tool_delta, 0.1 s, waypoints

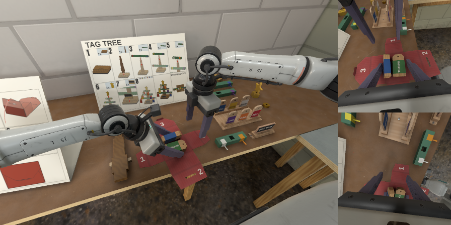R 102 414 368, 0 100 1, 41 1 -91, 85. L 18 447 307, 59 76 26, 41 0 -91, 86. Base. Camera 1246, 0 68 73, 100 0 0

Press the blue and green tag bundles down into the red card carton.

R506521524499500500505 L496500505500500500501 B500500500
